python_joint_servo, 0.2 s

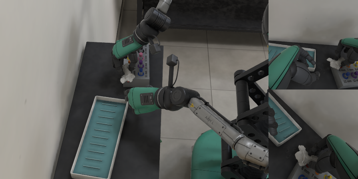R joints 101 15 -118 91 -125 51 -97, 532 38 64, 0 1 -100, 97 22 0, 7, tips 12 30 125, 24 53 126, 9 51 127, -10 43 56, -22 41 51. L joints 40 72 -62 124 26 -32 107, 477 150 91, 20 -68 -71, -96 -29 0, 11, tips 15 -28 124, 15 -65 125, 6 -44 74, -10 -40 66, -21 -39 59. Torso joints 306. Base. Camera 385 898 960, 9 -65 -75, -99 -13 0
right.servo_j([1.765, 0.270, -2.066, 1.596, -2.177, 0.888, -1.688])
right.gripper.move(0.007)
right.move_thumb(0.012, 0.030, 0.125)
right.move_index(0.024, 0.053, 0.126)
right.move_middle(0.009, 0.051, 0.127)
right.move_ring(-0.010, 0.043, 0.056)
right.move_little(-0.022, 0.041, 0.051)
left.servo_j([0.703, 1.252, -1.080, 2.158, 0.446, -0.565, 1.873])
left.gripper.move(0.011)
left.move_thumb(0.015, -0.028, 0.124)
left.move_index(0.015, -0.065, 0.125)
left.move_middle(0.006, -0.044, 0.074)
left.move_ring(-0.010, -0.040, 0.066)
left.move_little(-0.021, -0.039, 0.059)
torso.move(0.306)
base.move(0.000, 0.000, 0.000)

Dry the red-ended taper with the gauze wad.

right.servo_j([1.767, 0.281, -2.069, 1.626, -2.195, 0.898, -1.666])
right.gripper.move(0.000)
right.move_thumb(0.016, 0.054, 0.118)
right.move_index(0.021, 0.042, 0.122)
right.move_middle(0.005, 0.038, 0.121)
left.servo_j([0.704, 1.252, -1.080, 2.157, 0.447, -0.565, 1.872])
left.gripper.move(0.012)
left.move_index(0.015, -0.066, 0.125)
left.move_ring(-0.010, -0.040, 0.065)
